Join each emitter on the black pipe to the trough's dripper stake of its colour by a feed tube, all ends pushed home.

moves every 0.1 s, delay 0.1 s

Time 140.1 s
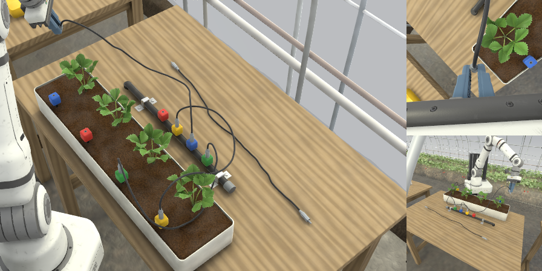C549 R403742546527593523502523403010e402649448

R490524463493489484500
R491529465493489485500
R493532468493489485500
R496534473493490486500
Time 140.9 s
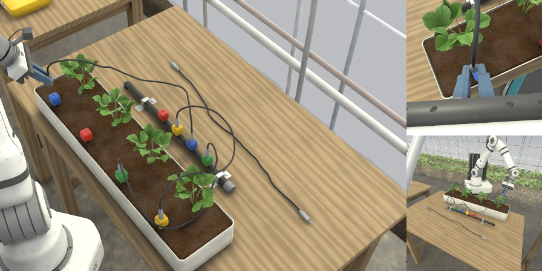C549 R398765523555581519533500405010e391652451

R500505499
hold
hold
hold
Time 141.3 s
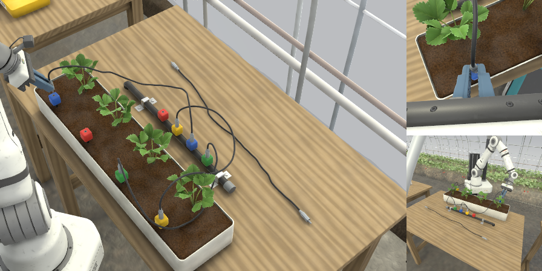C549 R398768522555581519533500406010e391652451

hold
hold
hold
hold
R500503499
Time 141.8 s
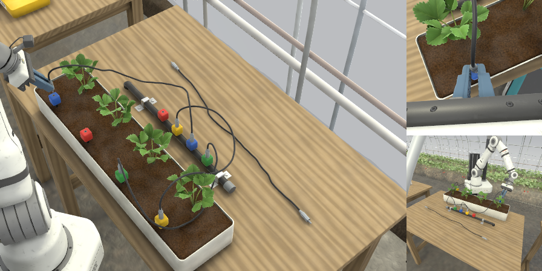C549 R398768522555581519533500406010e391652451

R499506499
R499507499
R499506499
R500506499
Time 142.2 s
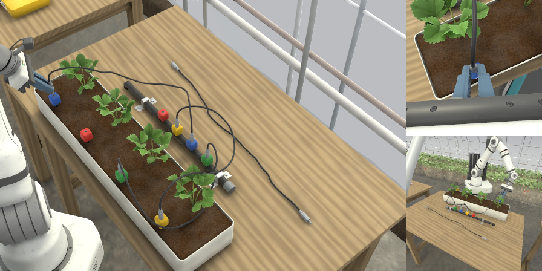C549 R398770522555581519533500406010e390653452

R500508500
R501510500
R501512500499500501500
R501514500499500503500
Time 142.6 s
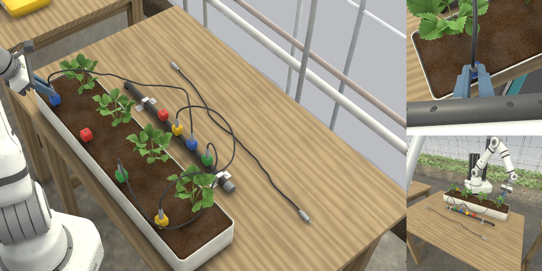C549 R398772522555581520533500406010e390654454

R502515500
R502515500498500503500
hold
hold
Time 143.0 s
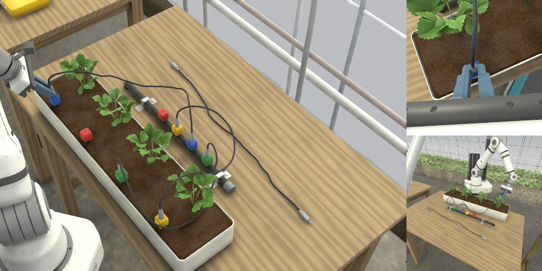C549 R398773522555581520533501406010e390654454

R502516500498500503500
R502517500497500503500
R502517500
hold
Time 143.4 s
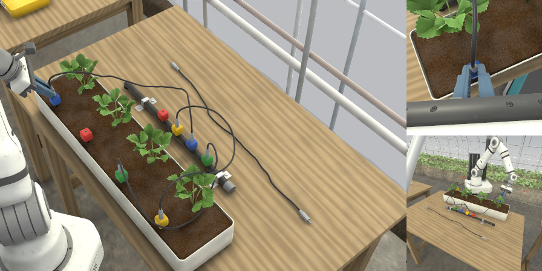C549 R398774522554582519533500406010e390655455

hold
hold
R501508500499500501500
R500503500499500500500
R500499500499500499500
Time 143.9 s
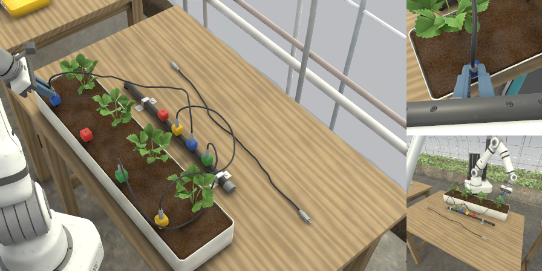C549 R398774522554582519533500406010e390654454

R500497500500500499500
hold
R500496500
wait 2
R500499499500500500500
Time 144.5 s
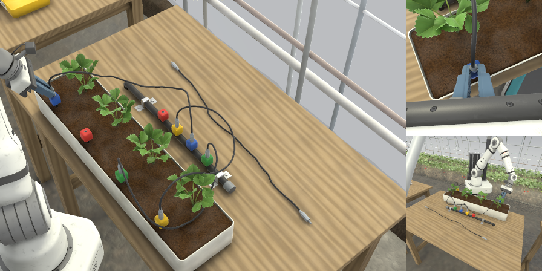C549 R398774522554582518533499406010e390654454

hold
hold
hold
R500500500500500500500
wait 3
R500500500500500500515
hold
hold
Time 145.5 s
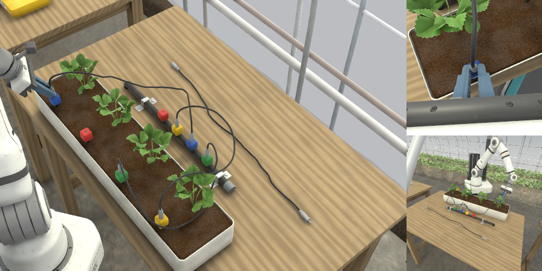C549 R398774522554582518533499406013e390654454

hold
R499497499
R494489497501501500500
R490480496502502502500
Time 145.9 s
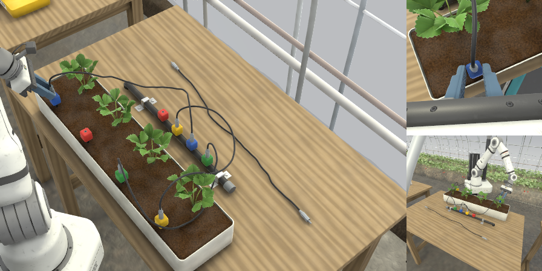C549 R398773522554582518533499406025e390654453

R490474497504505507500
R495472499506508512500
R502472501507509514500
R507473503507509515500
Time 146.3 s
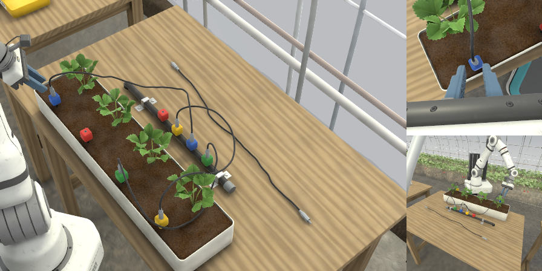C549 R395761521544588520523511403025e395648444

R513476506507509515500
R518478509507510516500
R522481511507509516500
R525484512507509515500
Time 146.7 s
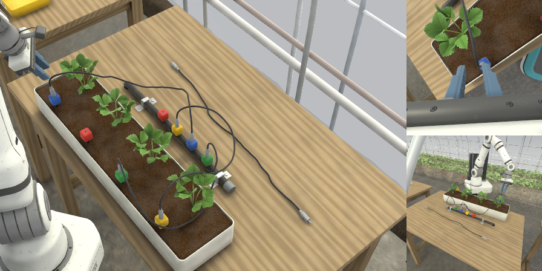C549 R400752524529593524508523403025e403643435

R529488514507509515500
R531491516506509516500
R534494518506509516500
R536496519506509516500
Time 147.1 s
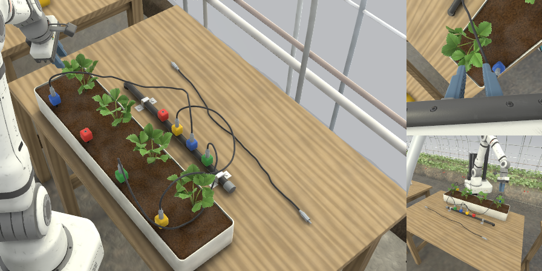C549 R412748530511595530489531406025e410642433

R538500521506509516500
R539503522506509516500
R541506523506509516500
R542509523505508516500
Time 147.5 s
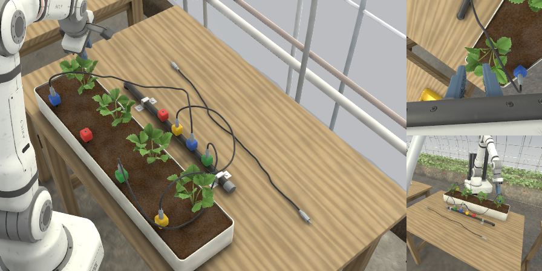C549 R428748538494592538470534411025e418645439

R543513524505508516500
R543516525505509516500
R542519525505509516500
R542522524504509515500
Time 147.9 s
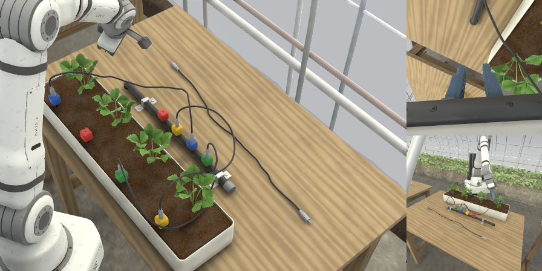C549 R448755550476585546449530419025e431652451

R541525524504508515500
R540526524504508514500
R539528524504508514500
R537530524503508514500
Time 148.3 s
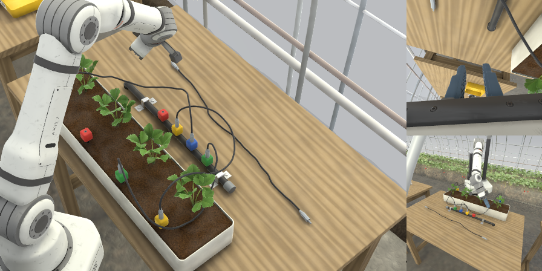C549 R463764558466578553437523426025e447666462

R536533523503508514500
R534535522503509514500
R532537521503509513500
R530538521503509513500
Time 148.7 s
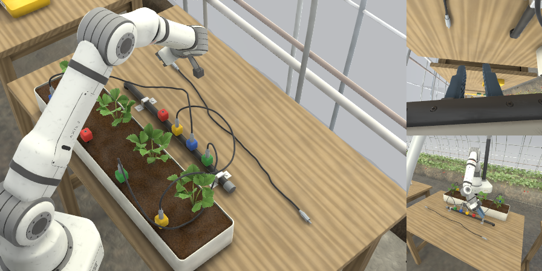C549 R478778568458568560425512435025e461685472

R526538520503508513500
R520536517503507511500
R512530512502505507500
R506521508
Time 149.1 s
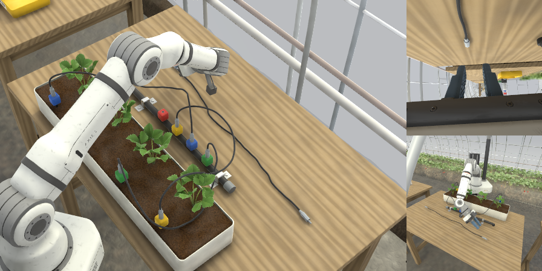C549 R487793575454558567418500443025e469704477

R503511504
hold
hold
hold
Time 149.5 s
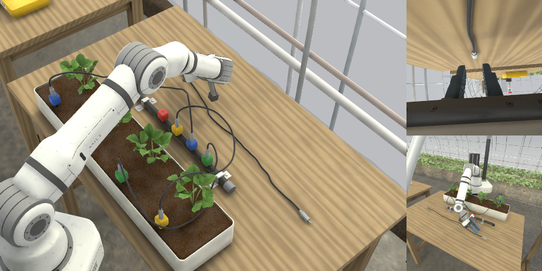C549 R488798577454557568417500444025e470707478

hold
R493503509
R487506518
R482513526
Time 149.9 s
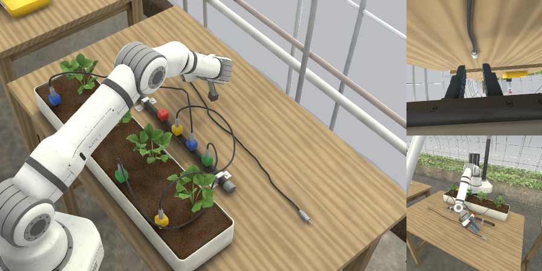C549 R486798580454557568417500444025e468709480

R482518526
R486519519
R492517511
R497510504
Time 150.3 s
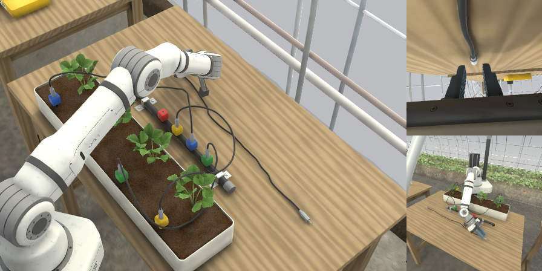C549 R480806588454558568417500444025e465718485

R499504501
hold
R500500499500501500475
hold
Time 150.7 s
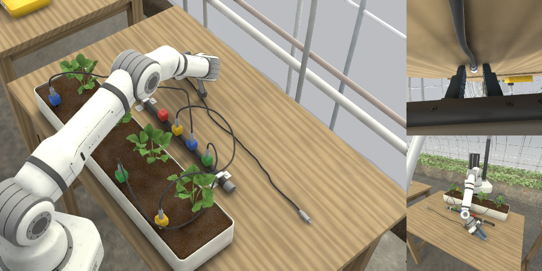C549 R480807589454557568417500444025e465719485

hold
hold
hold
hold
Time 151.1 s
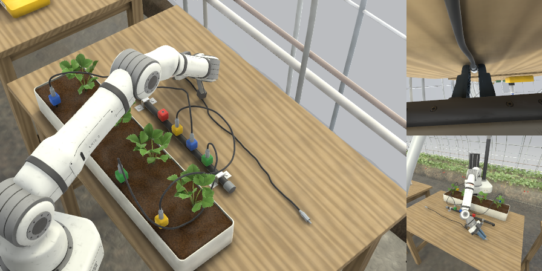C549 R480807589455557568417500445010e465718485

hold
hold
R501488500500499499500
R502476500500497498500
R505461499500494495500
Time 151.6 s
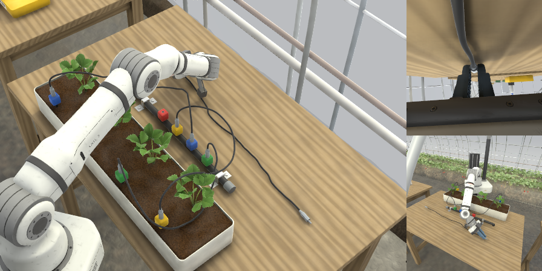C549 R480803589454558567418501443010e465716484

R507455497499493493500
R509449494498492490500
R509448490496492488500
R509449486495494486500
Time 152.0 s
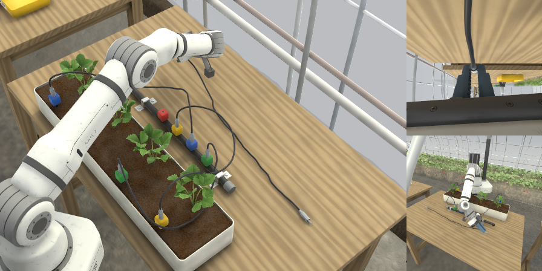C549 R484783586456566561425510435010e463703481

R508452483493495485500
R507459479491497484500
R505466477489499484500
R502475475488501485500
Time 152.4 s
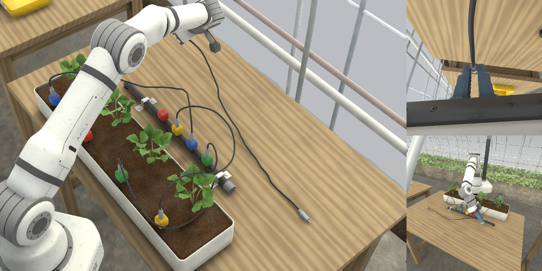C549 R487766578469581551431517430010e458686475

R501481474487502485500
R500488473486503486500
R498492472485504487500
R497496472485504488500
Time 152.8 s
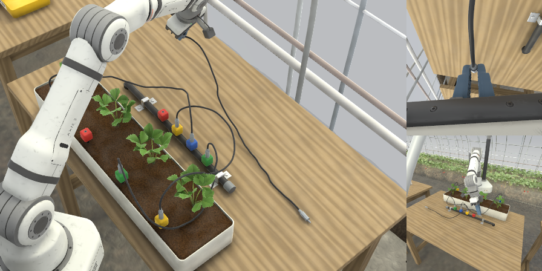C549 R486760566490594532431517429010e450675470

R496499472484504488500
R495503472484504489500
R494506472484504489500
R493509471484504489500
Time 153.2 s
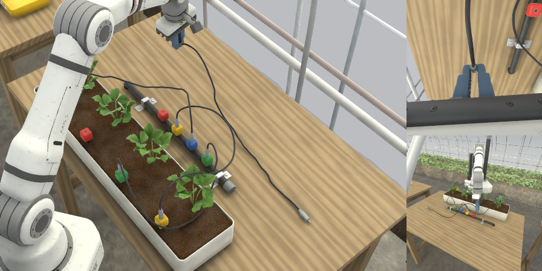C549 R485761556505599514430513430010e443670469

R492511471484503489500
R492513472484502489500
R491515472484502489500
R491519472483502489500
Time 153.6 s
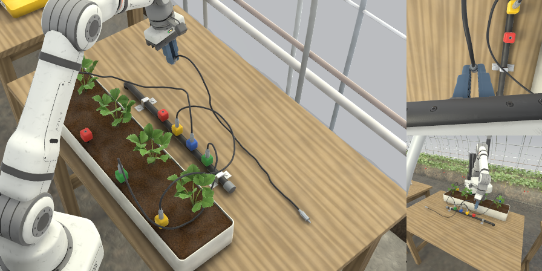C549 R481766544520598491429508430010e438669471

R490521473484501489500
R489524474484499489500
R489527474484498489500
R490529477485498490500
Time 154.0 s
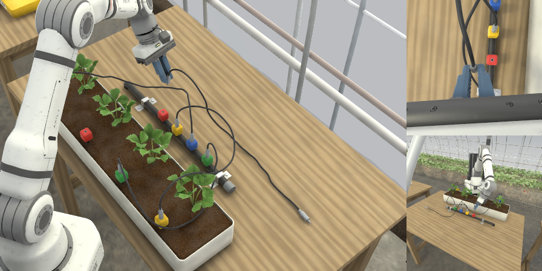C549 R477776533535589470431503428010e433673476

R492530482488498491500
R494527488492498494500
R495523493
R498513497
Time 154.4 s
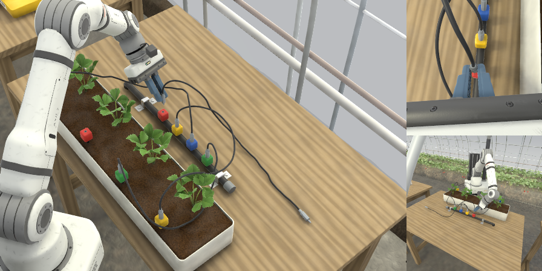C549 R474787528544580460433500426010e431679482

hold
hold
hold
hold
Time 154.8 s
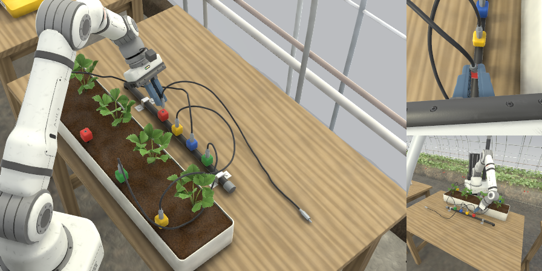C549 R474788527544581460433500426010e431680482

R500500499
hold
hold
hold
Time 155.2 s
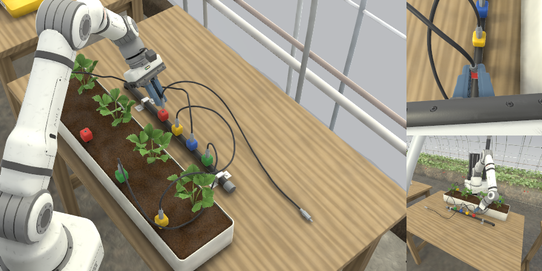C549 R474789527544581460433500426010e431680482

hold
hold
hold
hold
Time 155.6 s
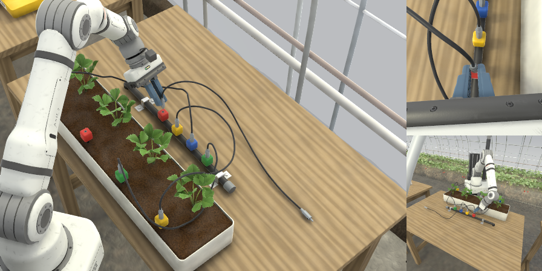C549 R474789527544581460433500426010e431680482

hold
hold
hold
hold
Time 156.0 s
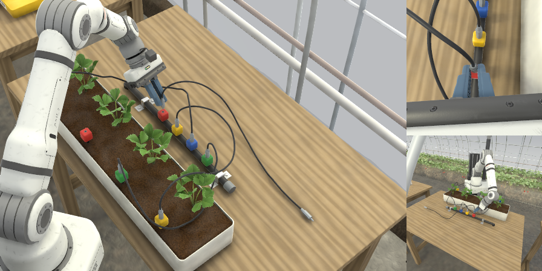C549 R474789527544581460433500426010e431680482

R499503500
R499506499
R499507499
R500506499
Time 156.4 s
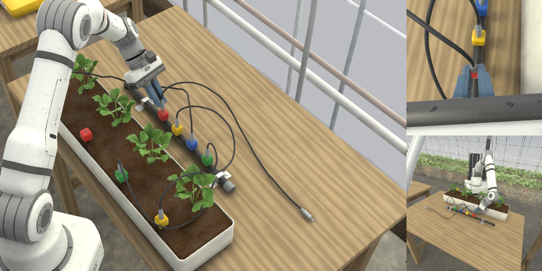C549 R474791527544581460432500426010e431680483

R500506500
R500508500
R500510500501500501500
R500513499502500502500
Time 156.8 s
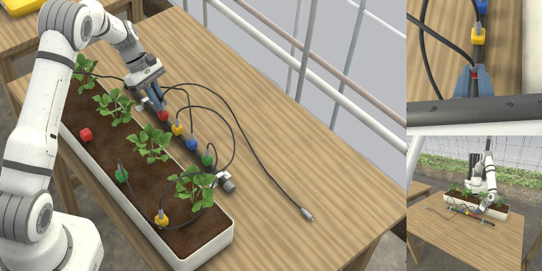C549 R474793527544581460432500426010e432682484

R501516499
R501519499502500503500
R501519499502500503500
hold
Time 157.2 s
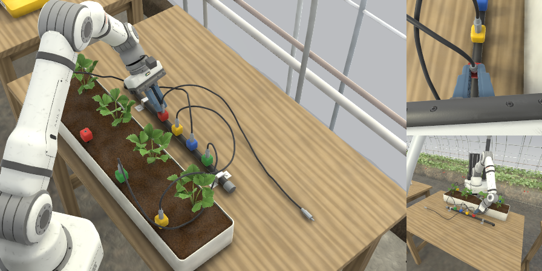C549 R474794527543581461433501426010e432682484

hold
hold
hold
hold
